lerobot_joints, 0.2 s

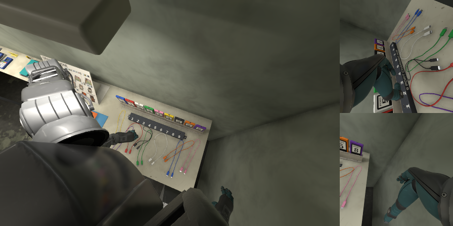R joints -54 13 4 143 5 -52 9, 251 -266 257, -1 0 -100, 100 0 -1, 96, tips 15 -12 123, 21 106 124, 4 106 125, -13 107 122. L joints -22 70 -83 121 -65 -67 73, 52 299 150, 24 44 -87, -77 63 11, 14, tips 17 -25 106, 18 -66 107, 6 -43 74, -10 -41 66. Torso joints 692. Base. Camera 191 42 968, 19 25 -95, 80 -59 0
{"right_j1.pos": -54.4, "right_j2.pos": 12.5, "right_j3.pos": 4.1, "right_j4.pos": 142.6, "right_j5.pos": 4.9, "right_j6.pos": -52.0, "right_j7.pos": 9.4, "right_grip.pos": 100, "right_thumb_x.pos": 14.9, "right_thumb_y.pos": -12.0, "right_thumb_z.pos": 123.1, "right_index_x.pos": 21.1, "right_index_y.pos": 105.6, "right_index_z.pos": 124.2, "right_middle_x.pos": 3.9, "right_middle_y.pos": 106.3, "right_middle_z.pos": 125.3, "right_ring_x.pos": -12.5, "right_ring_y.pos": 106.7, "right_ring_z.pos": 121.6, "left_j1.pos": -22.4, "left_j2.pos": 70.2, "left_j3.pos": -82.9, "left_j4.pos": 121.5, "left_j5.pos": -65.0, "left_j6.pos": -66.6, "left_j7.pos": 73.0, "left_grip.pos": 15, "left_thumb_x.pos": 17.3, "left_thumb_y.pos": -25.3, "left_thumb_z.pos": 106.0, "left_index_x.pos": 17.6, "left_index_y.pos": -65.5, "left_index_z.pos": 106.9, "left_middle_x.pos": 6.0, "left_middle_y.pos": -43.4, "left_middle_z.pos": 73.6, "left_ring_x.pos": -9.7, "left_ring_y.pos": -40.6, "left_ring_z.pos": 65.8, "t1.pos": 692.1, "forward.pos": 0.0, "left.pos": 0.0, "turn_left.pos": 0.0}

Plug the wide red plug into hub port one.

{"right_j1.pos": -54.4, "right_j2.pos": 12.5, "right_j3.pos": 4.0, "right_j4.pos": 142.6, "right_j5.pos": 4.9, "right_j6.pos": -52.0, "right_j7.pos": 9.4, "right_grip.pos": 100, "right_thumb_x.pos": 14.9, "right_thumb_y.pos": -12.0, "right_thumb_z.pos": 123.1, "right_index_x.pos": 21.1, "right_index_y.pos": 105.6, "right_index_z.pos": 124.2, "right_middle_x.pos": 3.9, "right_middle_y.pos": 106.3, "right_middle_z.pos": 125.3, "right_ring_x.pos": -12.6, "right_ring_y.pos": 106.7, "right_ring_z.pos": 121.6, "left_j1.pos": -22.8, "left_j2.pos": 69.7, "left_j3.pos": -83.5, "left_j4.pos": 116.9, "left_j5.pos": -67.8, "left_j6.pos": -59.6, "left_j7.pos": 85.8, "left_grip.pos": 10, "left_thumb_x.pos": 17.3, "left_thumb_y.pos": -28.1, "left_thumb_z.pos": 105.9, "left_index_x.pos": 17.6, "left_index_y.pos": -65.0, "left_index_z.pos": 106.7, "left_middle_x.pos": 6.0, "left_middle_y.pos": -43.5, "left_middle_z.pos": 73.6, "left_ring_x.pos": -9.7, "left_ring_y.pos": -40.6, "left_ring_z.pos": 66.2, "t1.pos": 692.1, "forward.pos": 0.0, "left.pos": 0.0, "turn_left.pos": 0.0}
